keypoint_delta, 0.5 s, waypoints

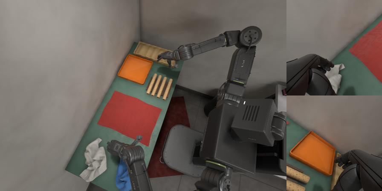R 137 801 575, -5 100 4, -82 -7 57, 81, tips 13 -10 103, 18 89 104, 3 90 105, -11 90 102, -24 88 86. L -130 801 50, -1 100 0, 93 1 -36, 81, tips 13 10 103, 18 -89 104, 3 -90 105, -11 -90 102, -24 -88 86. Base. Camera 1783, 0 92 39, 100 1 0

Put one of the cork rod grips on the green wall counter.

R569545537480495461500504486 L500500500500500500500500500 B500500500
